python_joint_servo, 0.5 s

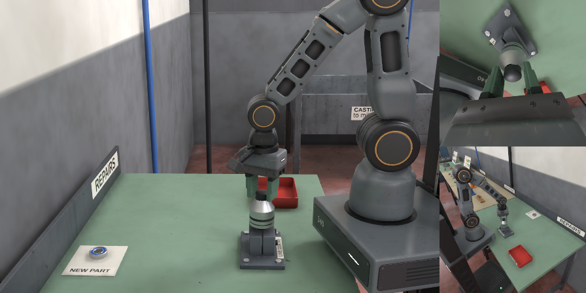R joints 15 0 143 0 36 117, 319 -69 155, 0 0 -100, 74 -67 0, 38. Torso joints 575. Base. Camera 612 921 603, -18 -93 -31, -98 20 -1
arm.servo_j([0.260, 0.007, 2.497, -0.005, 0.636, 2.046])
arm.gripper.move(0.038)
torso.move(0.575)
base.move(0.000, 0.000, 0.000)

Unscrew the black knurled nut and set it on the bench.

arm.servo_j([0.261, 0.007, 2.495, -0.004, 0.641, 2.450])
arm.gripper.move(0.000)
